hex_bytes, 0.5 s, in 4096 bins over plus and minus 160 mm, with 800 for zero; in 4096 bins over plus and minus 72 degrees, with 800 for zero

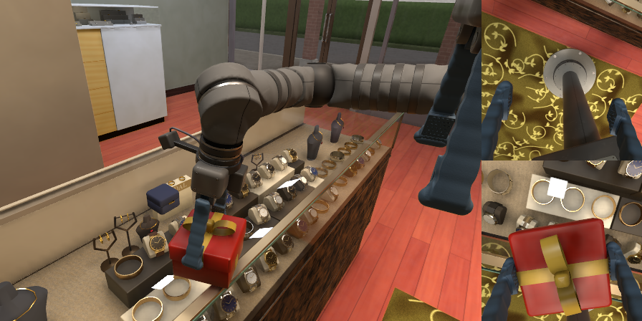R -46 364 403, -13 99 3, 26 0 96, 111. L 194 124 250, 0 100 0, 44 0 90, 124. Camera 426, 2 47 88, 100 -4 0

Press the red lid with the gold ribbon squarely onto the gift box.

7E680A8A38008008001F1800800800800800800000
